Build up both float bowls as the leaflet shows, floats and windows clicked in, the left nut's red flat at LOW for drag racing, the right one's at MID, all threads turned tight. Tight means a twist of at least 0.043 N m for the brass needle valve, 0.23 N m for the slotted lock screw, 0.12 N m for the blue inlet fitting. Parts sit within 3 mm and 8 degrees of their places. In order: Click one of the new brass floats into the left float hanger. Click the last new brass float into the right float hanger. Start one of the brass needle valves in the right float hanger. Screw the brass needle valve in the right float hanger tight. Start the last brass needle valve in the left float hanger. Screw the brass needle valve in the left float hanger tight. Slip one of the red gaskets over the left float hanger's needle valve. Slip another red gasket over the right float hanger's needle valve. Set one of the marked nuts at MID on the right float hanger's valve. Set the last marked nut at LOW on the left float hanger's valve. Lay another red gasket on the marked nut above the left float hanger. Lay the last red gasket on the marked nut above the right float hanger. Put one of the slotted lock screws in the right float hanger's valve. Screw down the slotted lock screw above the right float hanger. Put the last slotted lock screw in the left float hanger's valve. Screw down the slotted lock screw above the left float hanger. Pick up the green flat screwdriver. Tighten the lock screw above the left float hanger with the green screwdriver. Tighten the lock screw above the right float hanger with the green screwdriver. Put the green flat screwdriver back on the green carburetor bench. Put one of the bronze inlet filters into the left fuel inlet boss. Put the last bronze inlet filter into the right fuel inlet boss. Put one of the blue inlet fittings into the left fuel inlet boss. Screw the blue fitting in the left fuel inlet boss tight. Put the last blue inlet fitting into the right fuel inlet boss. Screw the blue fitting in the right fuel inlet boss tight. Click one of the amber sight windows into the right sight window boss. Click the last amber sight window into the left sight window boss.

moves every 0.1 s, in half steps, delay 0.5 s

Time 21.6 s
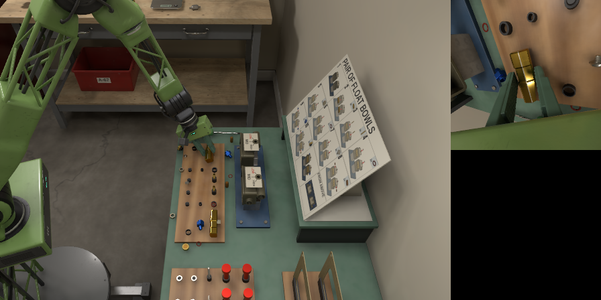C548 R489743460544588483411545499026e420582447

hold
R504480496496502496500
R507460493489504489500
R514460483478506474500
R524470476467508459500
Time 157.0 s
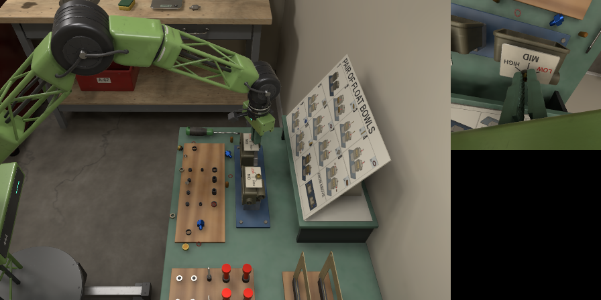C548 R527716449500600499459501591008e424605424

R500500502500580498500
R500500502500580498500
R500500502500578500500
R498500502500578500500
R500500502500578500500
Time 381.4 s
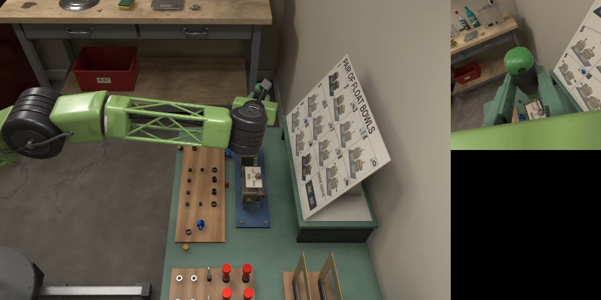C548 R527668453522534591597500477033e398640394

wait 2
R500502500
R500504500
R500506500
R500506500
R500504500
R500506500
hold
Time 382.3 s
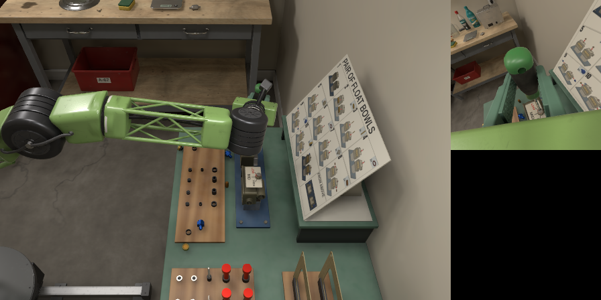C548 R527668452522534591597500477033e398640394

hold
R504506502498518500500
R506506502498536500500
R504506500498542500500
R506504496500544502500
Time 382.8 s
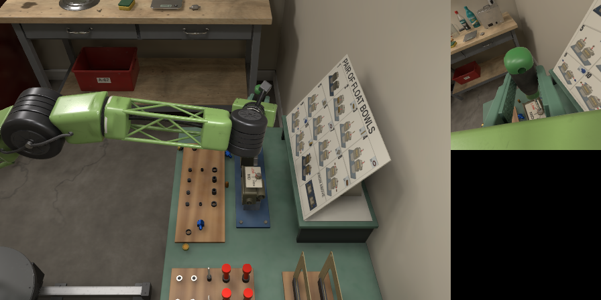C548 R527669452522534591597500476033e398640394

R504502496500546502500
R504502496500546504500
R502502496500532504500
hold
R500502498502506502500
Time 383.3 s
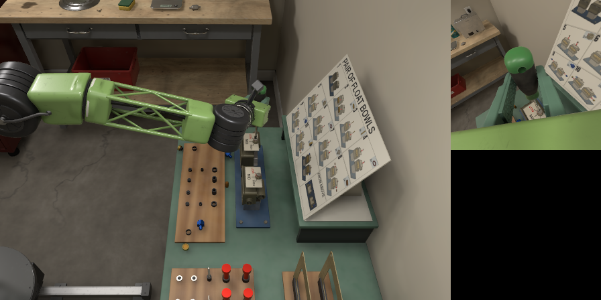C548 R528669452544534583588499453033e389625396

R500502500500504502500
hold
hold
R502500498500522500500
R504500498500540500500
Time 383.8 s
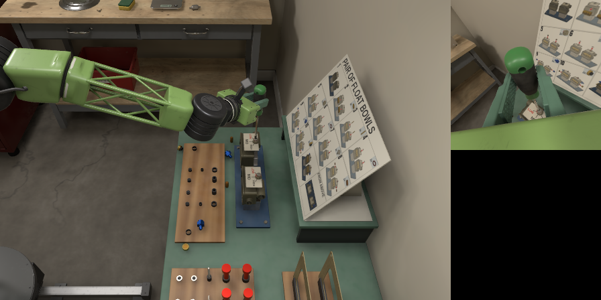C548 R529669451564534569573500432033e379611401

R502500498500544500500
R504500494504540502500
R502500494504536502500
R502500496502528502500
R500502498502520502500
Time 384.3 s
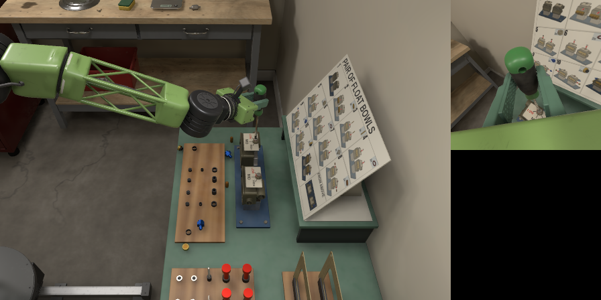C548 R529669451569534564569500427033e377609403

R502500496502518502500
R502500496502518502500
R502500498502518502500
R502500498502516500500
R502500498502516502500
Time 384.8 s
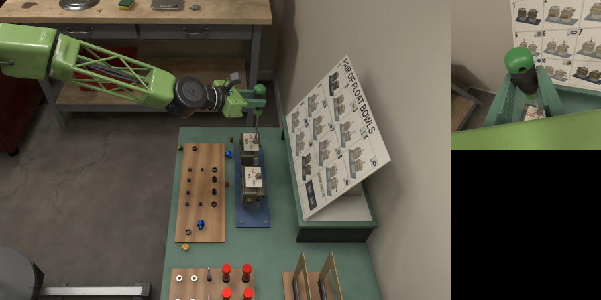C548 R530669451586534538541499409033e371602411

R502502496502514502500
hold
hold
hold
R506500498502498500500
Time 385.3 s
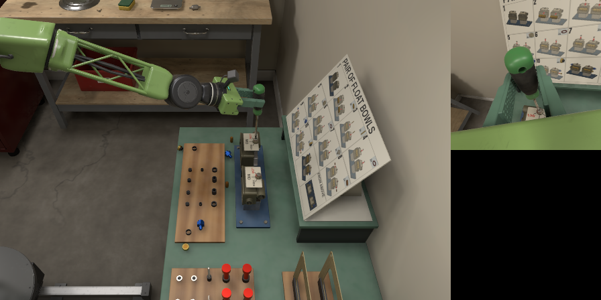C548 R530669450590534527530499404033e369601414

R504500500502492500500
R502498500502492500500
R502494500500496500500
R502488500
R500482500
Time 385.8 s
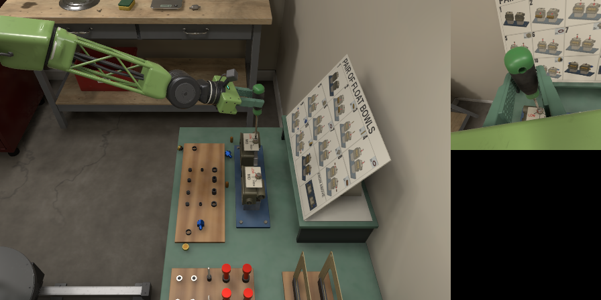C548 R530669450591534525527499404033e368601416

R500486500
R500494500
hold
hold
R497500484
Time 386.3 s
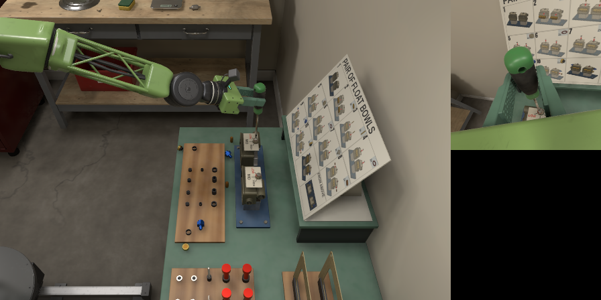C548 R530668450589535529531500405033e369601414

R494502468500500502500
R492502466
R494502476500500502500
hold
R500500494
hold
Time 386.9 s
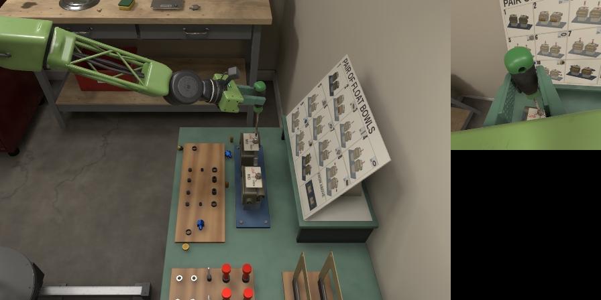C548 R530667449589534529531500405033e368600413

hold
hold
R500498500
Re496510498
Re492520499
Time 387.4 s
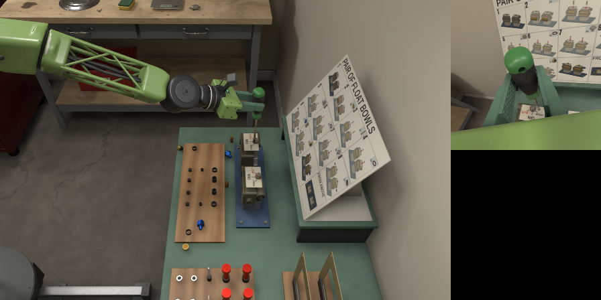C548 R529667443589536529531501405033e367599410

Re490524499
Re490522499
Re492520499
R500500500e494516498
Re498510500
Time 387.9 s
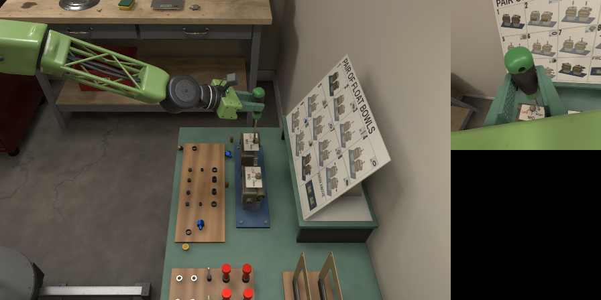C548 R529667443589536529531501405033e367599410

hold
hold
R508504528500490500500
R515508549500484500500
R512508535500490500500
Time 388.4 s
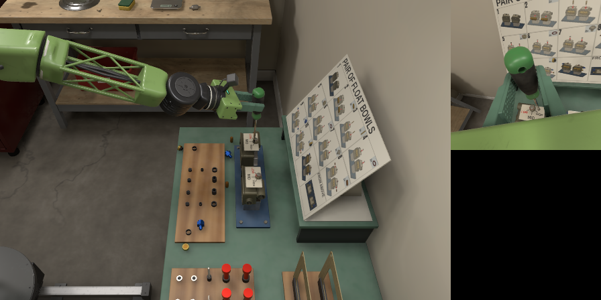C548 R529667443589536529531501405033e365605410

R503500510500496500500
R498498500
hold
hold
hold
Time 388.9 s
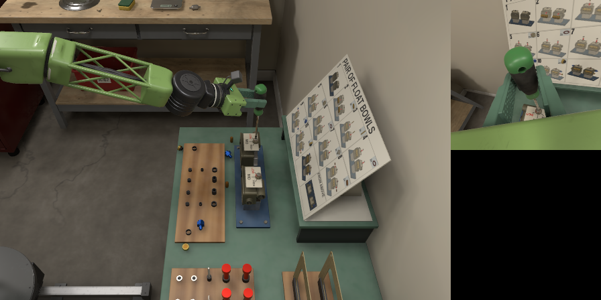C548 R531668450587536535537501407033e367608411

R502500498
hold
R502498498
hold
R500500500
hold
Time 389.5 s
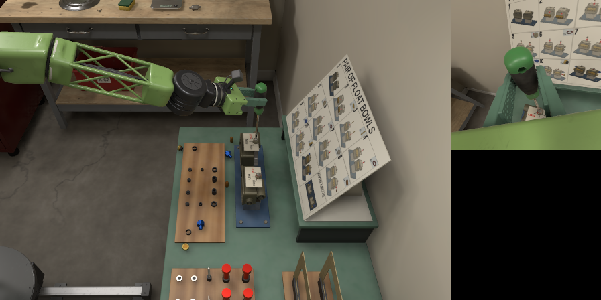C548 R531668450586536536538501407033e367609411

hold
R500502500
R500504500
R500506500
R500506500
R500506500
R500504500
